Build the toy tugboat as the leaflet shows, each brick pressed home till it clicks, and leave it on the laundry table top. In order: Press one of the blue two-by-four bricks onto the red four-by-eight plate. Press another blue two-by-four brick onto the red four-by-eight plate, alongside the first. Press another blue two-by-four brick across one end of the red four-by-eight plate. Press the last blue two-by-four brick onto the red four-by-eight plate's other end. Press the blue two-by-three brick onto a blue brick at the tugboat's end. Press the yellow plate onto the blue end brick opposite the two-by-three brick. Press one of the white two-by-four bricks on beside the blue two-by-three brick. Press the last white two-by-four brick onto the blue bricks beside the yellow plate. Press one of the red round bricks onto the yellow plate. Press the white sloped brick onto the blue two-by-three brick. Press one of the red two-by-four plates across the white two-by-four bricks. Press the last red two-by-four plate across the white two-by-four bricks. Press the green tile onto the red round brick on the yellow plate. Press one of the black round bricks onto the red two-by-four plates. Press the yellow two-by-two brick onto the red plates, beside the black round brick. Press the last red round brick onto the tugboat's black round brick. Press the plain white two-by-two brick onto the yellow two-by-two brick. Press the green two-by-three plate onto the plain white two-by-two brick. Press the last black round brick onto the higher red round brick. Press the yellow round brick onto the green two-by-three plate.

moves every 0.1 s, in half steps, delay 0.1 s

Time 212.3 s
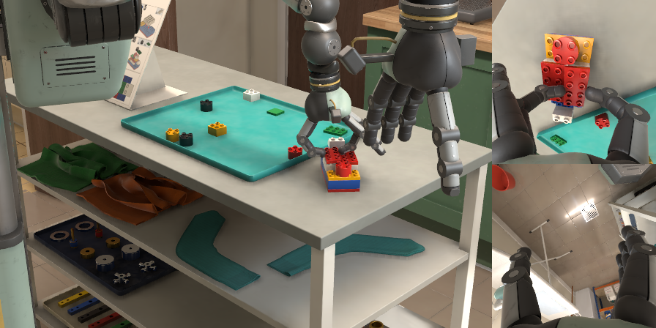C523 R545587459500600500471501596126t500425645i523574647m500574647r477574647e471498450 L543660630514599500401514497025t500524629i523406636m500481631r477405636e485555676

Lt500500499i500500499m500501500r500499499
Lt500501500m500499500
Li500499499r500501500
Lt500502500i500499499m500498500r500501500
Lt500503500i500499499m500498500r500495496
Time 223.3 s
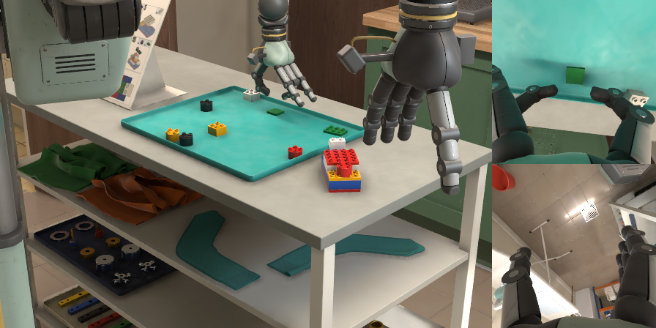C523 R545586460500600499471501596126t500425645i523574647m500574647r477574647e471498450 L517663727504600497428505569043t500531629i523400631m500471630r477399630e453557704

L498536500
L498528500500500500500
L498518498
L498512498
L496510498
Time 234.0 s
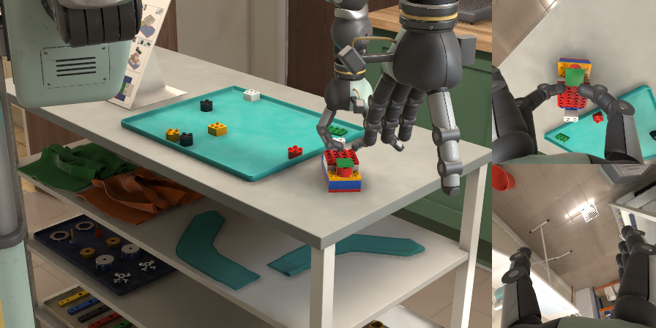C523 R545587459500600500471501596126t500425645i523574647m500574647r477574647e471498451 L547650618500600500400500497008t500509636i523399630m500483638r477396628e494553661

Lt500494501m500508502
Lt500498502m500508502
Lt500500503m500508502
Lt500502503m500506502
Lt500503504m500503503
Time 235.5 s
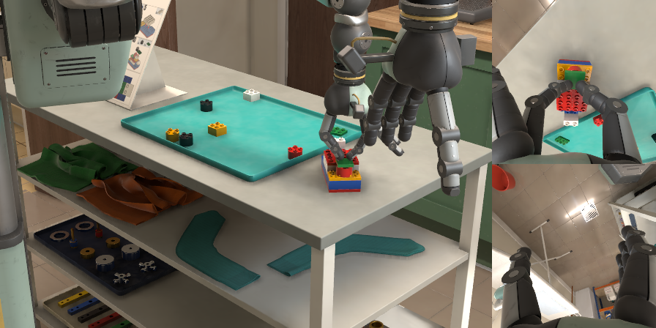C523 R545587459500600500471501596126t500425645i523574647m500574647r477574647e471498451 L547653618500600500400500497003t500512645i523399630m500491646r477396628e494555661

L498524500m500499501e504512490
L496528500t500499500m500498502e504512490
L498532502t500500502m500497503
Lm500496503
L498530502t500501503
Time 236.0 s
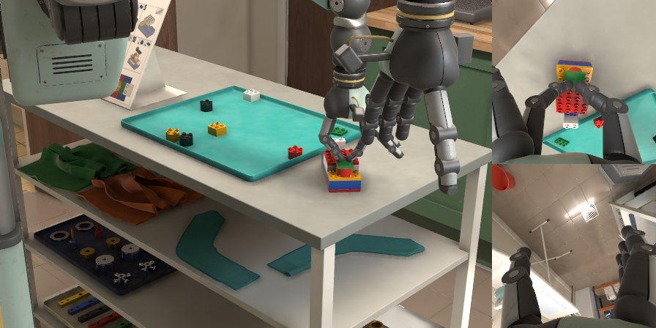C523 R544586459501600500471500596126t500425645i523574647m500574647r477574647e472498450 L547654618500600500400500497002t500511644i523399630m500491646r477396628e494555660

L494516500t500501504m500494504
L492502500
L494490500t500502500m500499500
L494478500t500504498m500499498
L494472500
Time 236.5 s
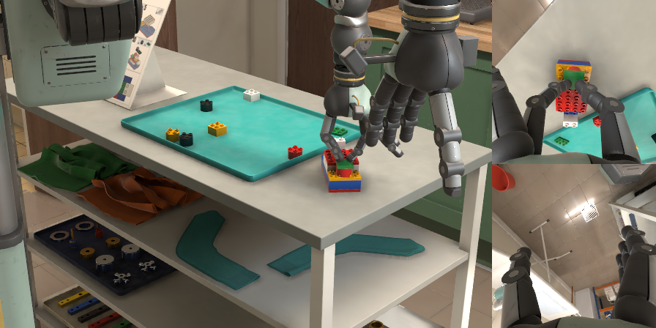C523 R546587460500600499471501596126t500425645i523574647m500574647r477574647e471498450 L547652618500600500400500498004t500511646i523398630m500490647r477396628e494553661

L494474500t500501499m500501499
L496486502
Lt500499501
hold
Lt500499500
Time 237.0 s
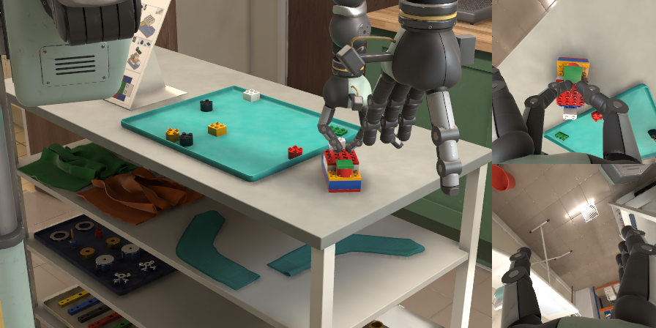C523 R545587459500600500471501596126t500425645i523574647m500574647r477574647e471498450 L547649618500600500400500497004t500512645i523398630m500491646r477396628e493552662

Li500496496m500499501
Lt500509503m500491503r500501501
Lt500529506i500497497m500470506
Lt500549504i500498498m500450503
Lt500556497i500499499m500447497r500501501
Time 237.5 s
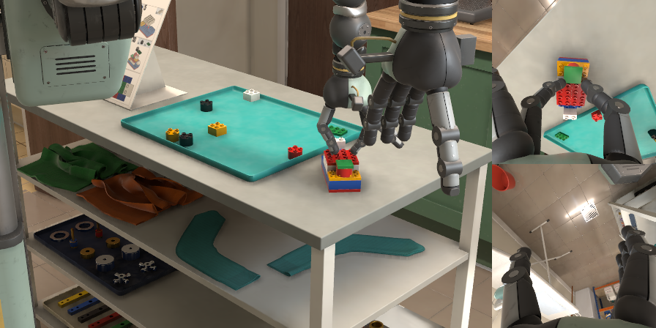C523 R545587459500600500471501596126t500425645i523574647m500574647r477574647e471498450 L546649618500600500400500497053t500534651i523398629m500464653r477397628e493552662

Lm500462494
Lt500525494
hold
Lt500505498
L496498502t500499499i500499499m500501500
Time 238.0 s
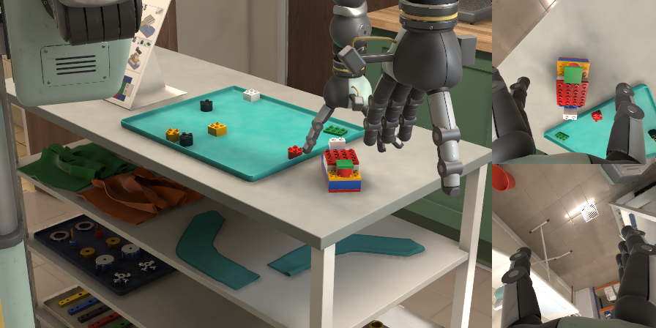C523 R545587459500600500471501596126t500425645i523574647m500574647r477574647e471498450 L547649618500600500400500497126t500575646i523398630m500426647r477397629e493552662

L489494513t500495499m500505500e496482508
L481490529t500492500m500508500e489468521
L466492552500496500500t500491499m500510499e476478545
L451498572500492500500t500490499m500510499e461492570
L444502587498490498500t500491500m500510500e452498576
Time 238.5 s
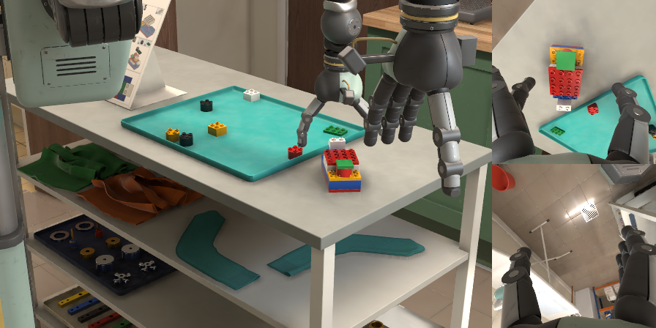C523 R545587459500600500471500596126t500425645i523574647m500574647r477574647e471498450 L540648628500600500400500495108t500564645i523399630m500438647r477397629e488547672

L444504589500488498500t500493500m500510500
L442506591500484500500t500494500m500511500
L440506591500484500500t500494500m500512500
L442506589500486500500t500493500m500512500
L442506589500486498500t500492500m500512500e431498557
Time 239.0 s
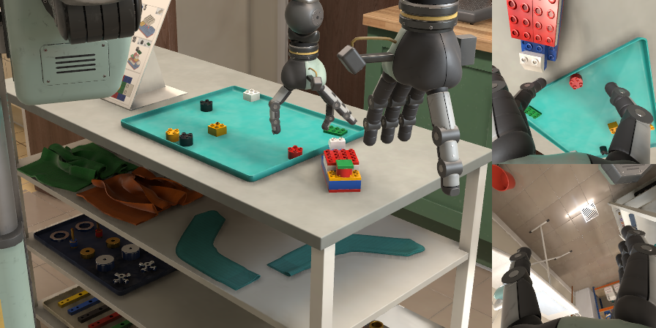C523 R545587459500600500471500596126t500425645i523574647m500574647r477574647e471498450 L525650652502600500402502481082t500555645i523399630m500455647r477397629e470548692

L442506589500484498500t500492500m500511500e425500556
L442504589500484500500t500491499m500511500e420512554
L442504591502484500500t500491499m500505500e420514548
L442506589502486500500t500491500m500505500e426506538
L442508589500486500500t500491500m500504500
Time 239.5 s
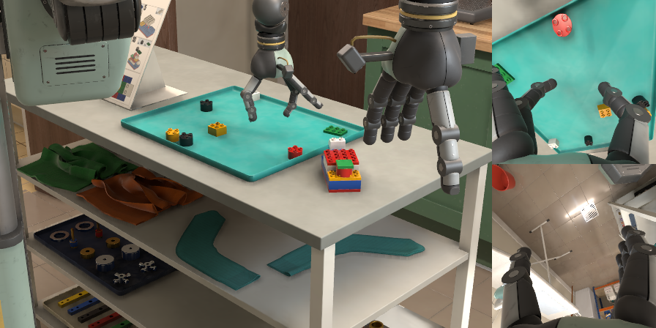C523 R545586460500600500471501596126t500425645i523574647m500574647r477574647e471498450 L510651676503600501405503468059t500544645i523399630m500467647r477397629e448549706

L442506589500484498500t500490500
L442506591502484498500t500493500m500501500
L442506589502486500500t500492499i500500499m500514497r500502502
L442506589502486500500t500499500i500499499m500501500r500500499
L444506587500484500500t500497500i500498498
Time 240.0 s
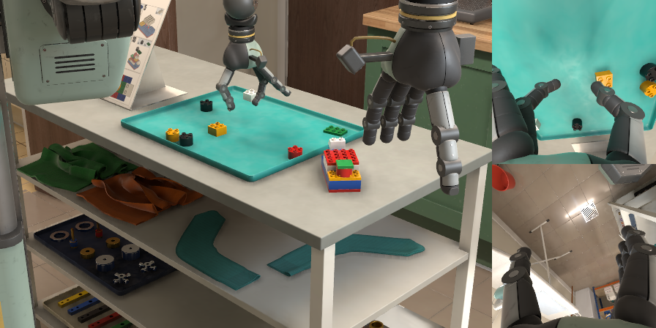C523 R545586460500600500471501596126t500425645i523574647m500574647r477574647e471498450 L494653701504600502411504454039t500533645i523401632m500477646r477398630e426552712

L444506587500484498500t500498500i500497498
L444506589502486498500i500496496r500496497
L444506589502486500500t500498500i500497497r500496496
L446506585502486500500
L451508572502490500500r500499499
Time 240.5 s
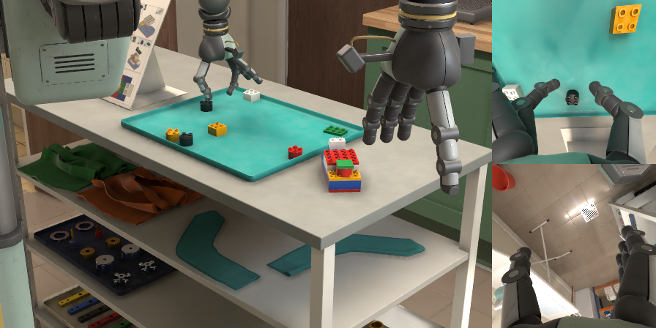C523 R545586460500600499471501596126t500425645i523574647m500574647r477574647e471498450 L480656725504600502418505442042t500531645i523397629m500471647r477398629e410554713

L459512560
L474516539
L487516521
L496510506
L498502500500498498500
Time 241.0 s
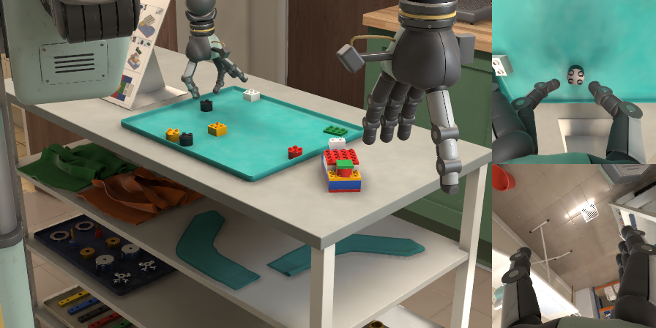C523 R545586460500600499471501596126t500425645i523574647m500574647r477574647e472498450 L474660735504600503419505441042t500531645i523397629m500471647r477397629e407555713

hold
L498498496500500500500
L498500498
L498512496
L498522494502500500500
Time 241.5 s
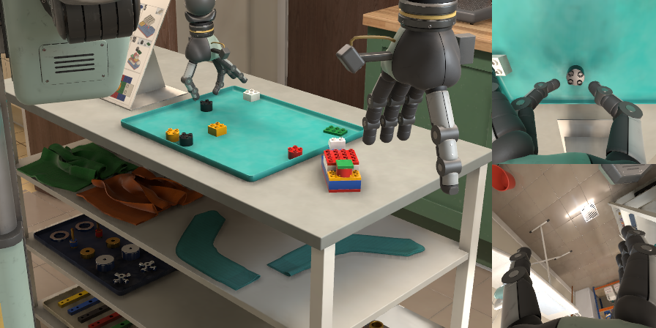C523 R545586460500600499471501596126t500425645i523574647m500574647r477574647e472498450 L473661734504600503420505441042t500531645i523397629m500471647r477397629e407556713

Re504500504 L498524496e516498501
L498520498
L500514500500500500500
L498512498
hold
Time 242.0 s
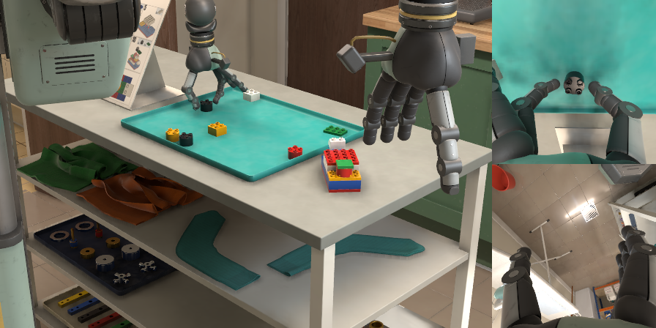C523 R545586460500600499471501596126t500425645i523574647m500574647r477574647e471498451 L474666734504600503420505441042t500531645i523397629m500471647r477397629e410556713

hold
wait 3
L500498498
hold
hold
L498498498
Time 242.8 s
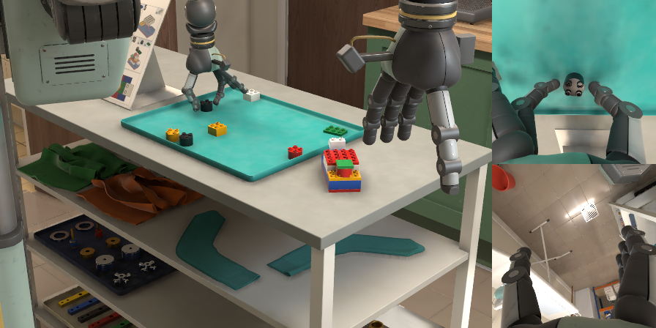C523 R545586460500600499471501596126t500425645i523574647m500574647r477574647e471498451 L474666734504600503420505441042t500531645i523397629m500471647r477397629e410556713

hold
Lt500499500m500502500
Lt500495500m500505500
Lt500492500m500509500
Lt500490500m500505500
Lt500495500m500505500
Lt500500499m500502499
Lt500497499i500503502m500510497r500503502
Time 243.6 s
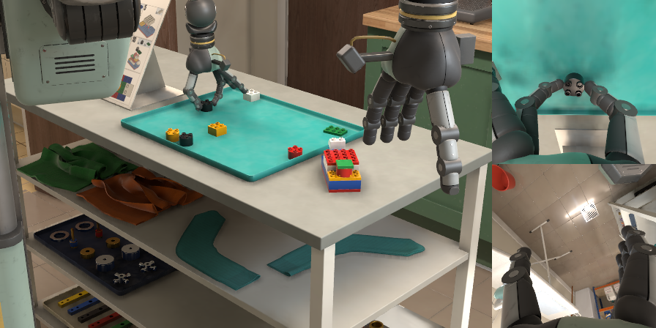C523 R545586460500600499471501596126t500425645i523574647m500574647r477574647e471498451 L474666734504600503420505441029t500524645i523397629m500477647r477397629e410556713

Lt500491497i500506505m500517494r500506505
Lt500487496i500506505m500520493r500506505
Li500506505m500518494r500506505
Lt500487496i500506505r500506505
Li500507505r500507505
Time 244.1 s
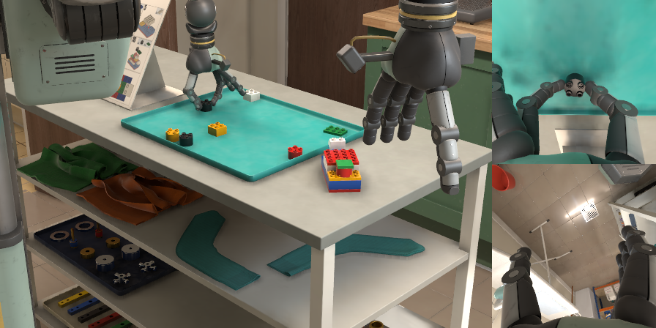C523 R545586460500600499471501596126t500425645i523574647m500574647r477574647e471498451 L474666734504600503420505441026t500524645i523404635m500480646r477404635e410556713

Li500507504m500518493r500507504
L498496498i500507504m500519493r500507504
L498482498i500507504r500507504
L502464494i500507504r500507504
L517452473500502500500i500507504r500507504
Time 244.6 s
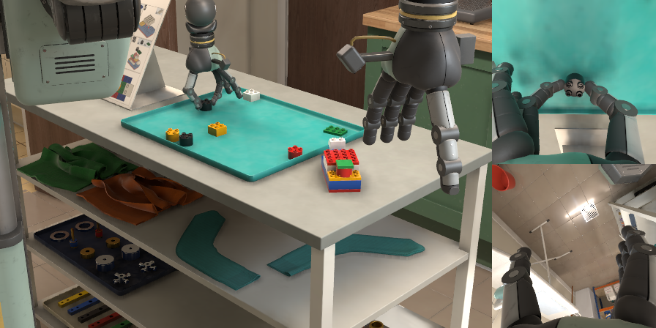C523 R545586460500600499471501596126t500425645i523574647m500574647r477574647e471498451 L473664734504600503420505441026t500524645i523415641m500480646r477415641e409555713

L534448448500504500500i500507503r500506503
L547462430500508500500
L554476417500512500500
L556486413500514502500
L558490413500516500500e564488497
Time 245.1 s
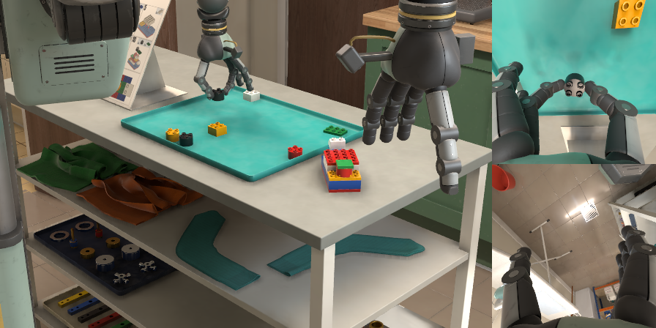C523 R545586460500600499471501596126t500425645i523574647m500574647r477574647e471498451 L485654717504600503416505446026t500524645i523423645m500480646r477421645e416553713

L558492411500516500500e570484495
L556492411500516500500e576488490
L556490411498516500500e574492489
L556490415498514500500e577494482
L554492413500516500500e583492476
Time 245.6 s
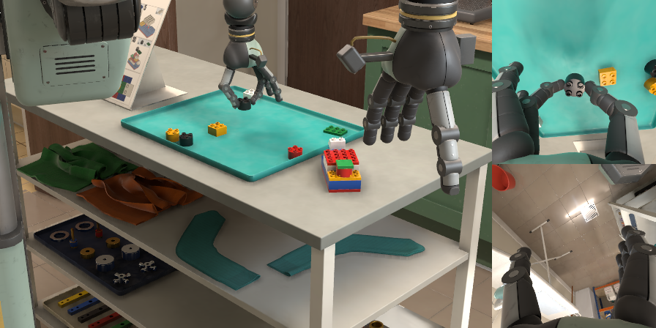C523 R545586460500600499471501596126t500425645i523574647m500574647r477574647e471498451 L501652693504600502409505460026t500524645i523423645m500480646r477421645e436550710

L556490413500516498500e581494472
L556490415498516498500e579494468
L554492415498516500500e584494460
L558490413500516500500
L558492413500516498500
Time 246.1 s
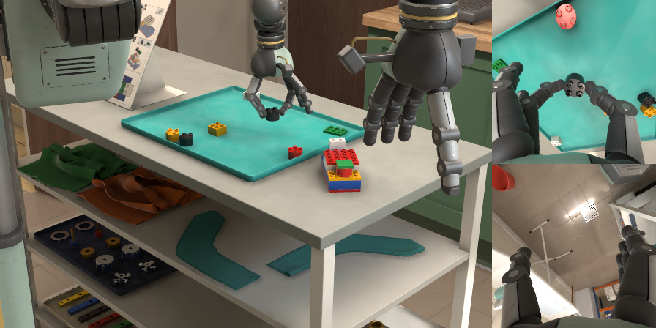C523 R545586460500600499471501596126t500425645i523574647m500574647r477574647e471498451 L517650670504600502404505474026t500524645i523423645m500480646r477421645e458548701

L554494415500516498500
L554490415500514500500e575496440
L556490415500514500500e575496434
L556490415498516498500e569494431
L556492415498516498500e565496427
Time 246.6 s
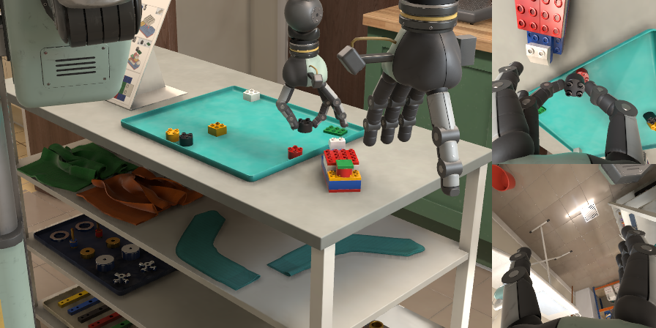C523 R545586459500600499471501596126t500425645i523574647m500574647r477574647e471498451 L533648646505600501401505488026t500524645i523423645m500480646r477421645e478547685

L554494417500514498500e559504427
L547498428500510498500
L537504440
L522512463500502500500
L509516484
